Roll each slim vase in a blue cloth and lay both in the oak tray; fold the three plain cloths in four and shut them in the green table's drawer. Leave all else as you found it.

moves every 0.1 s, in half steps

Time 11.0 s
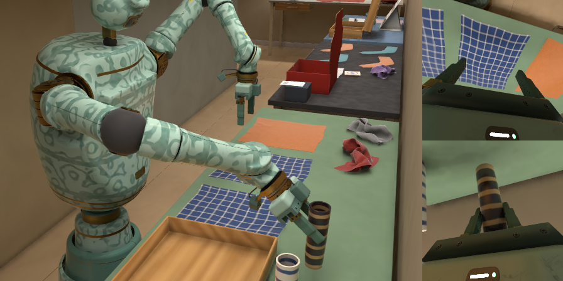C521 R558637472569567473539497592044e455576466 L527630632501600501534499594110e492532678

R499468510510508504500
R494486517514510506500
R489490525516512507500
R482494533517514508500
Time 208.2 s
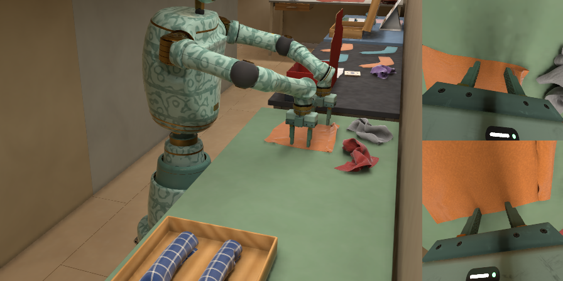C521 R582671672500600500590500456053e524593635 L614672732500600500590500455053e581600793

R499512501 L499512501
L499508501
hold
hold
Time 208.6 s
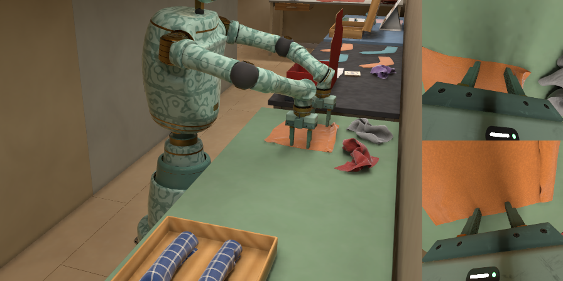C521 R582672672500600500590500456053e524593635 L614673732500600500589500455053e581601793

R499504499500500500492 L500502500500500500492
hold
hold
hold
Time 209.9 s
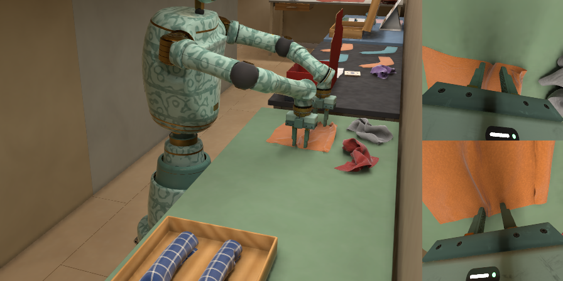C521 R582672672500600500590500456026e524594635 L614673732500600500589500455026e581601793

hold
hold
hold
R499504499500500500493 L500502500500498500493
hold
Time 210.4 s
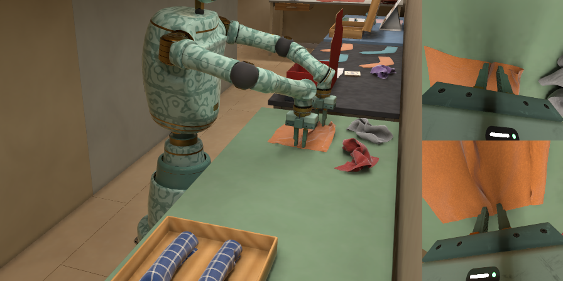C521 R582672672500600500590500456019e524594635 L614673732500600500590500455019e581601792

hold
hold
R499504499500500500493 L500502503500500500493
hold
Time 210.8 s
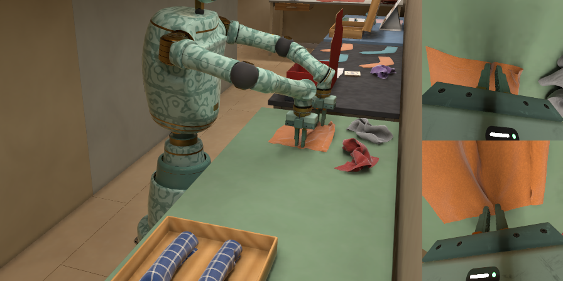C521 R582672672500600500590500456013e524594635 L614673732500600500590500456012e581601793

hold
L500502500
R500504497500500500495 L500502500500500500496
hold
hold
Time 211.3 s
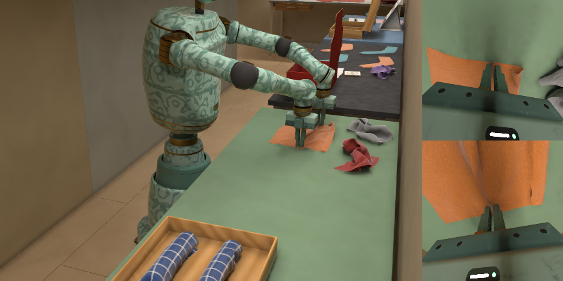C521 R582672672500600500590500456007e524594635 L614673732500600500590500456007e581601793

R500504500
R500504500500500500495 L501502501500500500495
hold
hold
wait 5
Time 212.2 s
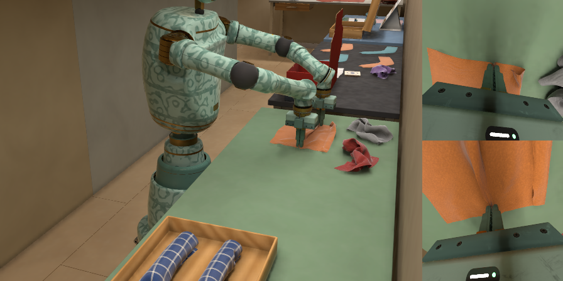C521 R582672672500600500590500456002e524594635 L614673732500600500590500455002e581601793

R500492497 L500490503
R500480497 L500478503
R501468499 L500466500
R500462500 L497460500
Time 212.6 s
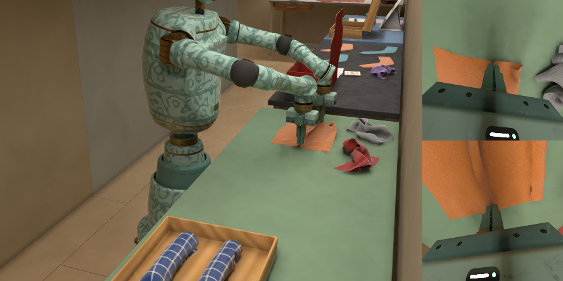C521 R582667672500600500590500456002e524591634 L614668732500600500590500456002e581599794

R503458500 L499456501
R503458500 L500456503
R501456499 L501456501
R501458499 L499458501
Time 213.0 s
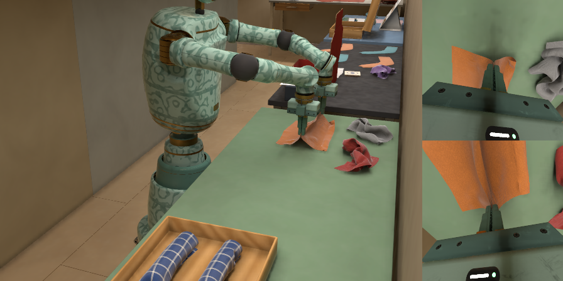C521 R582658672500600500590500456002e524586633 L614659732500600500590500456002e582594795

R506458497 L499458501
R508458494500498500500 L500460500501496501500
R511456494500496500500 L501458501
R511458494497494500500 L501458501500494500500
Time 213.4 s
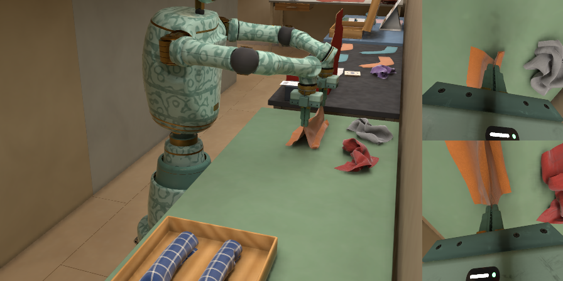C521 R584649670500600500591500458002e524581633 L614650732500600500590500457002e583589796

R511460494497494500500 L501458501500494500500
R511462494500494500500 L501462501500494500500
R511462494 L501464501500496500500
R511462494500496500500 L500464500500494500500
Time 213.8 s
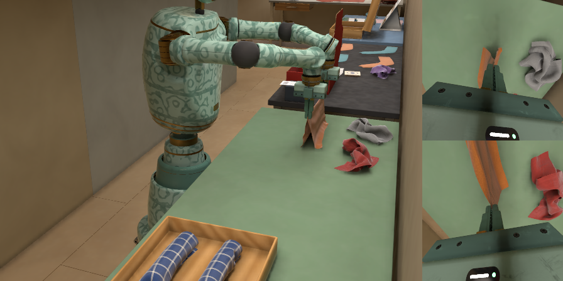C521 R587641669500600500592500461002e524576634 L615642732500600500592500461002e583584796

R511466497500494500500 L501464501
R513468496500494500500 L501468501500496500500
R508472494500496500500 L500474500500496500500
R507478496 L500478500500496500500
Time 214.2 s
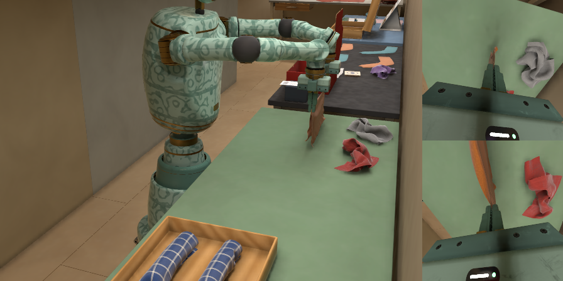C521 R589635668500600500594500465002e525572636 L615635732500600500593500464002e583580796

R504488499499498499500 L500486500
R500496500
hold
hold
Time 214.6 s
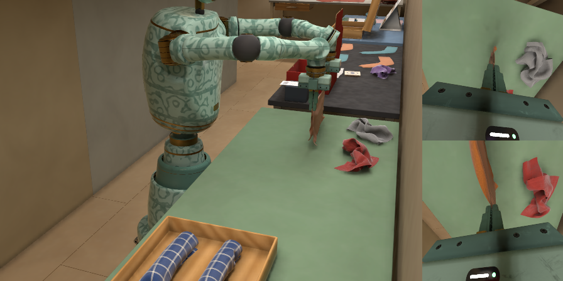C521 R590634668500600500594500465002e525571636 L615634732500600500594500465002e583579796

hold
hold
hold
hold
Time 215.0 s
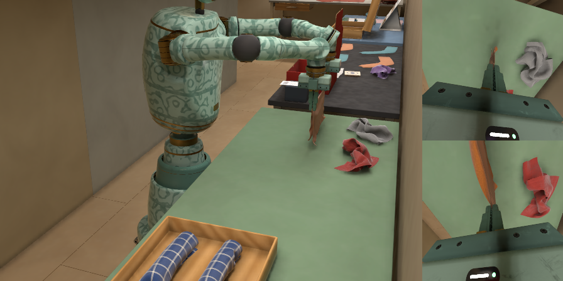C521 R590634668500600500594500465002e525571636 L615634732500600500594500465002e583579796

hold
hold
hold
hold
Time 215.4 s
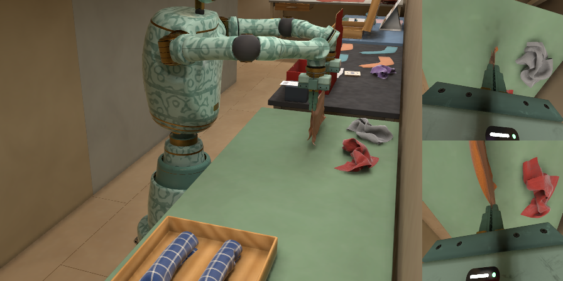C521 R590634668500600500594500465002e525571636 L615634732500600500594500465002e583579796

hold
hold
hold
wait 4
R496508501 L494510503500500497500e500498506
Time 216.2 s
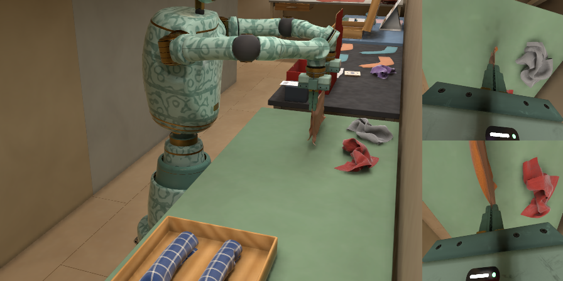C521 R590634668500600500594500465002e525571636 L615635732500600500594500465002e583579796

R490520504499500496500 L490520504499500496500
R486526506499500493500 L487526504497498494500
R484526504497500492500 L486528506497498492500
R482524507497500492500 L482526507497500492500
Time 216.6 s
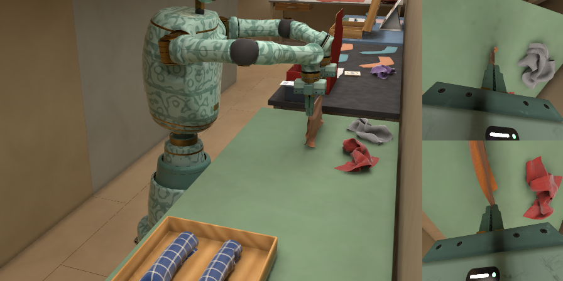C521 R587640669505600498594494465002e523574633 L613641733505600498594494465002e583581800

R477522509497500492500 L477522509497500492500
R473520510497500492500 L473520510497500492500
R472520511497500492500 L472520511496500490500
R472520511497500492500e483518480 L472522511494500492500
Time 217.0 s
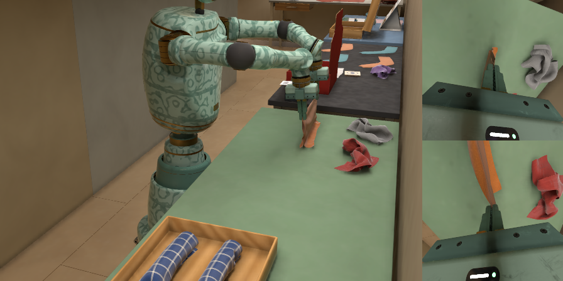C521 R582644671512599496593487465002e520576629 L607645735513599496593487466002e583583806

R470522513497500492500 L472524511496500493500
R469526511497500492500 L469528511497500492500
R469528511496500490500 L468528513496500490500
R468530513497500489500 L468530513496500490500
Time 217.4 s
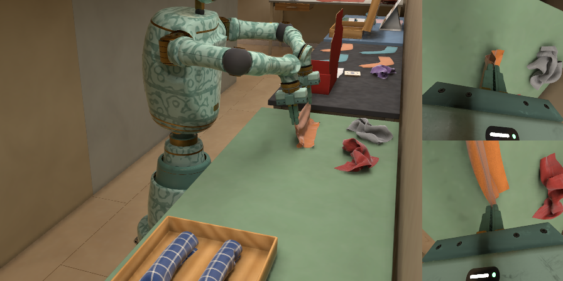C521 R575650673519598493592480466002e517580626 L601651738519598493592480466002e582587811

R468530513497500492500 L468530513497500492500
R469530511497500492500 L469528511497500492500
R469530511497498492500 L469528511497500492500
R470526513497500492500 L472528511497500492500
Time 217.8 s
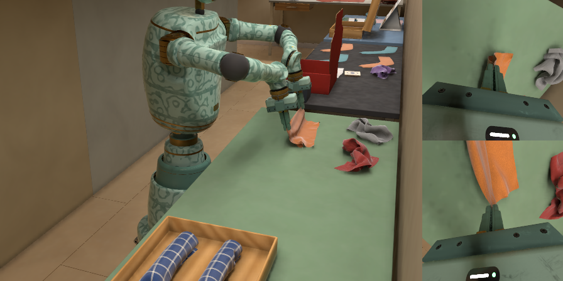C521 R569657676525596491590473467002e515584624 L594658740526596491590473466002e580591815

R470526513497500492500 L472526511496500493500
R473524510497500492500 L473524510494500492500
R473524510497500492500 L473524510496500490500
R473524510497500492500 L476524510497500492500
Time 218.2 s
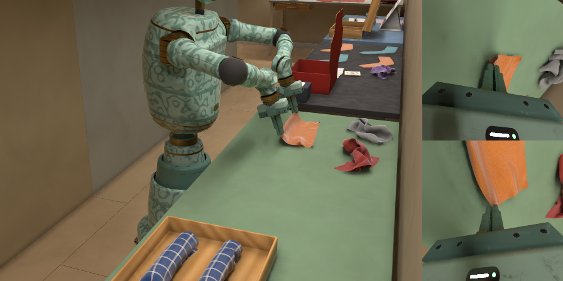C521 R563662678532594489588466467002e514587623 L589663742532594488588466467002e579595818

R475522509496500493500 L477522509499500493500
R477518509497500494500 L477520509497500494500
R479518510499500496500 L479516507499500496500
R480516509 L482514507499500496500
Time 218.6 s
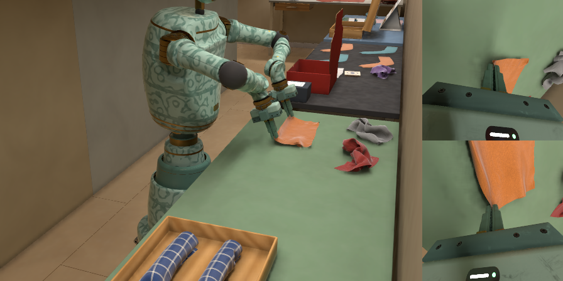C521 R559667680535593487587462467002e514590624 L584668744536593487587462468002e578599819

R483514506499500499500 L482514507
R484512504 L486512506
R487508504499500499500 L489510506
hold
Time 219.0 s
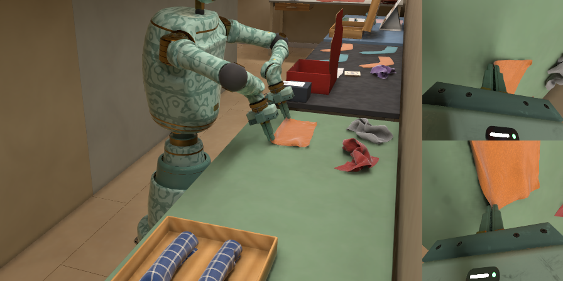C521 R556669681536592486586461468002e514592624 L582670745536592487586461468002e577601819

R499502501
hold
hold
hold
R496496501501500501515 L497498500499500499514
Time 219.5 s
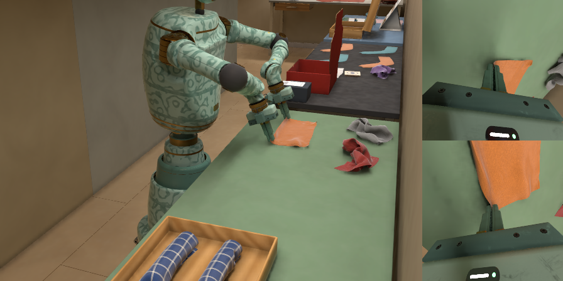C521 R556669681536592486586462468002e515592624 L582670745536592487586461468002e577601820

R493496501501500501517 L494496503499500499517
R492492503501500501500 L490492504
R489488506501500504500 L490488504
R486480506501500504500 L487482504
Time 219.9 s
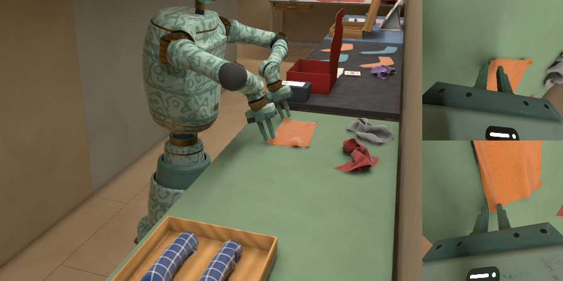C521 R554667682534593487587464467019e514592624 L580668746537592486586461468019e577601820

R484476504501500504503 L486476506500500500503
R487474504503500506500 L487472504
R492472503503500506505 L492472503501500501505
R500468500503500508500 L500468500504500507500
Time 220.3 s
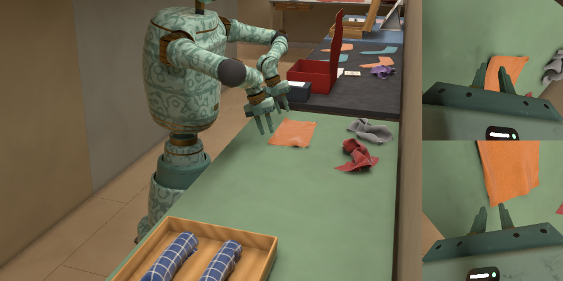C521 R552662682530595489589468467027e513588623 L578663746536592487587462468027e577598821

R507464499504500513504 L507466499506500514504
R514462494504500516500 L511464497510500521500
R517462491506500517504 L516462496511500525504
R521464490507500518500 L518464493511500525500
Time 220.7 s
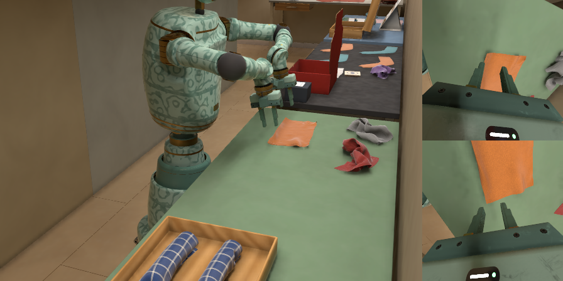C521 R555654681519598493592480466035e513583622 L581655745520598493591478466035e579590820

R523468489507500518505 L520466491509500523505
R524468484507500518500 L524468490507500521500
R523470480507500518504 L528468489509500520504
R521474479506500517500 L524472490507500516500
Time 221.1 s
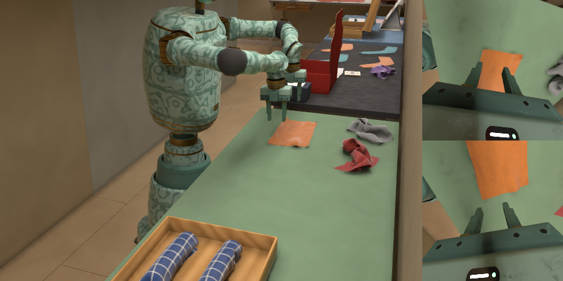C521 R560647677505600499594495465044e513579622 L586648743505600499594495465044e581585816

R518478482504500513500 L520478491504500513500
R510486490501500507500 L511488497
hold
L500498500500500500500
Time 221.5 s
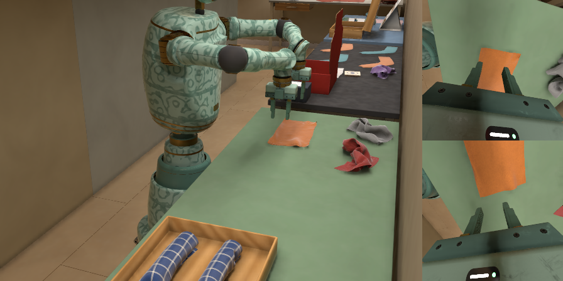C521 R562645676500600500594500465044e514577623 L588646742500600500594500465044e581583813

hold
hold
hold
B503494500
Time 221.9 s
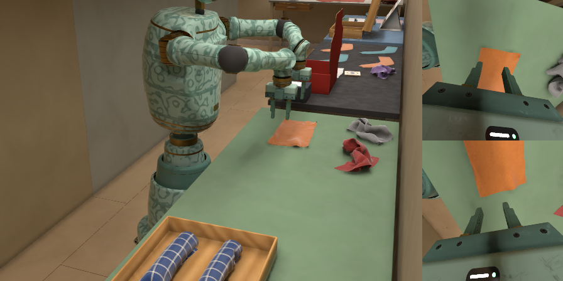C521 R562645676500600500594500465044e514577623 L588646742500600500594500465044e581583813

B508485500
B513475500
B517468500
B519463500
